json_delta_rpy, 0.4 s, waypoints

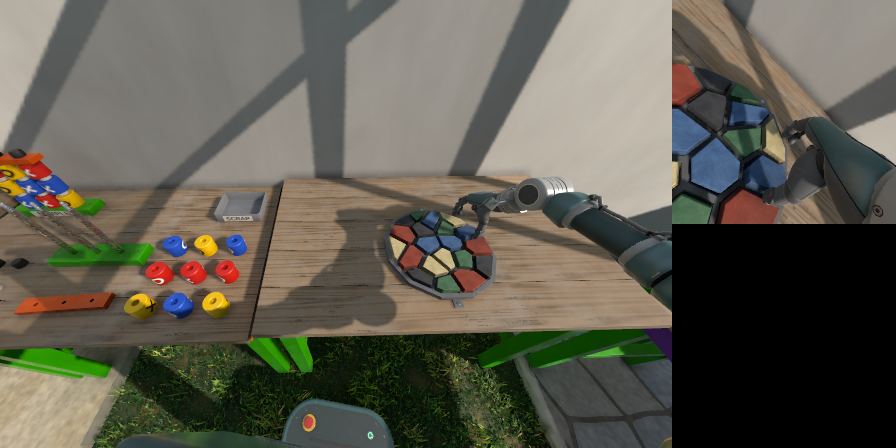R 649 -316 44, -1 -1 -100, 93 38 -1, 80, tips 15 -1 125, 24 94 126, 6 94 125, -10 40 66, -21 39 60. Base. Camera 132 7 550, 66 10 -74, 15 -99 0

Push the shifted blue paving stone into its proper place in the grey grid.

{"arm": {"position": {"x": 5.3, "y": 4.9, "z": 2.0}, "thumb": {"thumb_x": 0.2, "thumb_y": 0.5, "thumb_z": 0.1}, "index": {"index_x": 0.0, "index_y": 0.4, "index_z": 0.0}, "ring": {"ring_x": 0.0, "ring_y": 0.0, "ring_z": 0.1}, "little": {"little_x": 0.5, "little_y": -0.4, "little_z": -0.3}}, "base": {"forward": -0.1, "left": 0.0, "turn_left": 0.0}}
